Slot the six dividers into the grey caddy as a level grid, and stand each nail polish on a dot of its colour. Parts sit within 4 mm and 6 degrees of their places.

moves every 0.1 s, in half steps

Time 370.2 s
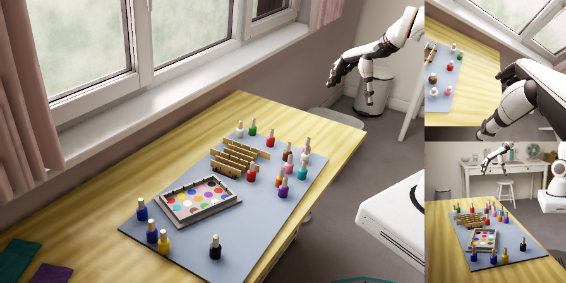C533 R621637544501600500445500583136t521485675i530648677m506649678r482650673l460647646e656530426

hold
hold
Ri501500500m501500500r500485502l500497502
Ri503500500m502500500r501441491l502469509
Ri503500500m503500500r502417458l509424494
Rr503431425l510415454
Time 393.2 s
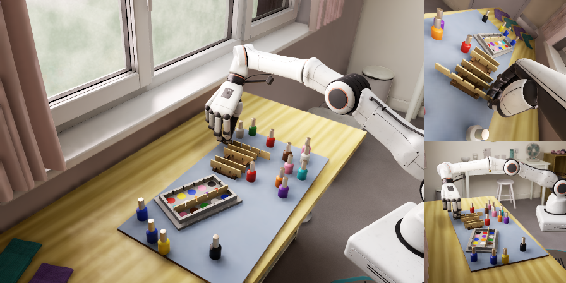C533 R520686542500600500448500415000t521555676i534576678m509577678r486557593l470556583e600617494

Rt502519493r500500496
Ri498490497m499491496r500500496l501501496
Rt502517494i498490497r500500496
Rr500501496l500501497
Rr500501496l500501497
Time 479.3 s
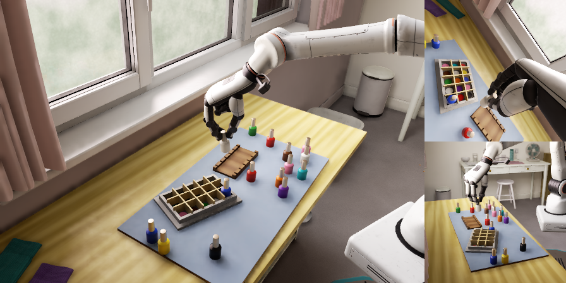C533 R513649487510599507402508520003t521555676i534582678m508577677r486561579l469559572e635563441

R476498396502500497500
R476502399501500496500
R478526416
R484554438500500497500
R494572468
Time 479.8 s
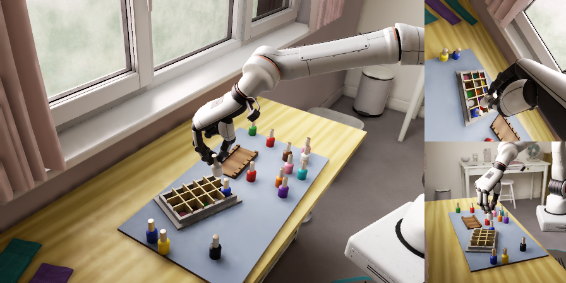C533 R507655463513599509403511520003t521555676i534582678m508577677r486561579l469559572e632564436

R498572489
R501556498
R503538500
R502516501
Rt500510497m500497499
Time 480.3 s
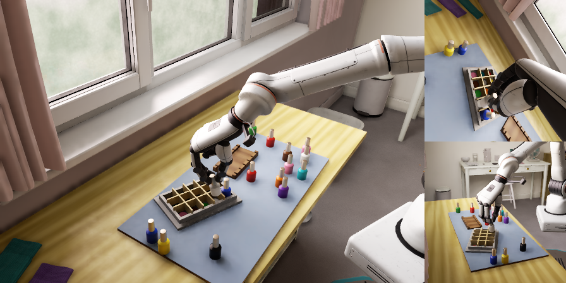C533 R506668461514599509403512520003t521555676i534582678m508577677r486561579l469559572e628565437

Rt500508498i498492498m500498500
Rm500498499
hold
Ri498493497
hold
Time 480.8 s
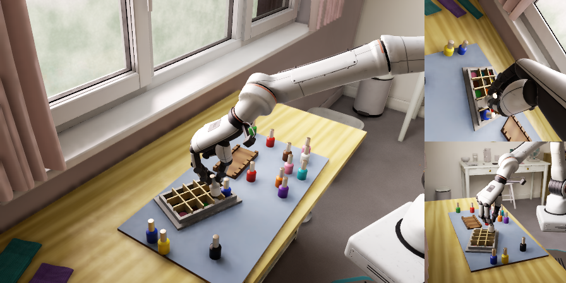C533 R506668461513599509403512520004t521554677i534582678m508577678r486561579l469559572e628565437

R503498502
hold
hold
hold
R503500500
R506504499
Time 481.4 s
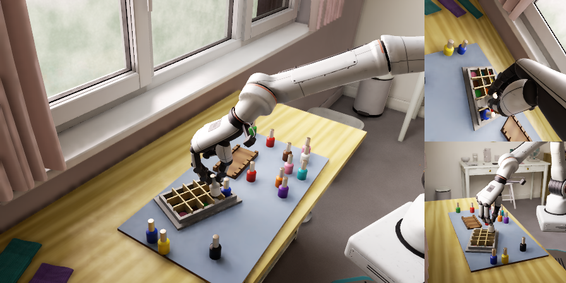C533 R507669462513599509403511520004t521554677i534582678m508578678r486561579l469559572e628565437

R506508499502498501500
R504506498
R501504498499500502500
R501502498496500505500
R508504503494500508500
